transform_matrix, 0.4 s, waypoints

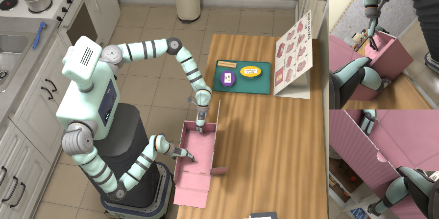R 409 -55 871, 6 0 -100, 100 7 6, 81, tips 13 -6 102, 18 89 104, 3 90 105. L 469 130 882, 0 0 -100, -4 100 0, 4, tips 14 -33 102, 19 -48 104, 4 -49 103. Base. Camera 694 -820 2454, -23 54 -81, 97 21 -13
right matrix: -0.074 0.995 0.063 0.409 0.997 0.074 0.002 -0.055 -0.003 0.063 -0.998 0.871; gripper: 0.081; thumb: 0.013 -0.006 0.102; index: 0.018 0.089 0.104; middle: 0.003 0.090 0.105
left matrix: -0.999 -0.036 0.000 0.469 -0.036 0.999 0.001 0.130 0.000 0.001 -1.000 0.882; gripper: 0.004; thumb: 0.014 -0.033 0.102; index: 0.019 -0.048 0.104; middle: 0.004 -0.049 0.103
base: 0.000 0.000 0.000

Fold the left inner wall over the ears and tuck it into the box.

right matrix: -0.074 0.997 0.016 0.407 0.997 0.074 0.001 -0.056 0.000 0.016 -1.000 0.862; gripper: 0.068; middle: 0.004 0.077 0.108
left matrix: -0.999 -0.033 -0.002 0.468 -0.033 0.999 0.000 0.127 0.002 0.000 -1.000 0.869; gripper: 0.000; thumb: 0.017 -0.061 0.087; index: 0.017 -0.033 0.097; middle: 0.004 -0.044 0.100
